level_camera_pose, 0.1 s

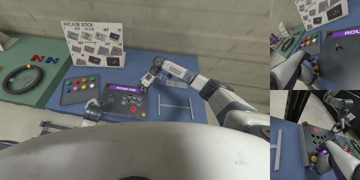R 88 653 360, 0 100 0, -74 0 -67, 26, tips 15 26 124, 24 67 126, 6 68 125, -9 40 66, -21 39 59. L -247 653 210, 0 100 0, 62 0 -79, 24, tips 17 -28 124, 24 -67 125, 6 -68 125, -10 -40 58, -22 -40 53. Base. Head -3 62. Camera 729, 0 88 47, 100 0 0
R522663340500600500426500433026t500500500i500500500m500500500r500500500l500500500 L438663302500600500562500421024t500500500i500500500m500500500r500500500l500500500 B500500500 E500500

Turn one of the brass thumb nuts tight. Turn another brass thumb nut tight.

R522663340500600500426500433020t500505500i500494499m500495500l501500500 L438663302500600500562500421019t498497501i500505500m500505500r500500508l501501507
